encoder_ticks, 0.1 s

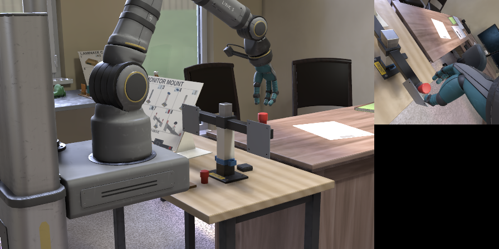R joints -15 19 -12 101 11 35 -14, 526 61 266, -19 -4 -98, 96 19 -19, 39, tips 13 14 105, 20 64 105, 6 65 105. Torso joints 589. Base. Camera -418 -994 514, 53 82 -22, 83 -55 -2
1874,2269,1912,3195,2175,2444,1888,39,13,14,105,20,64,105,6,65,105,589,0,0,2048

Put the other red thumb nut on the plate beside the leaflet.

1873,2268,1912,3191,2173,2449,1890,39,13,14,105,20,65,105,5,66,106,589,0,0,2048
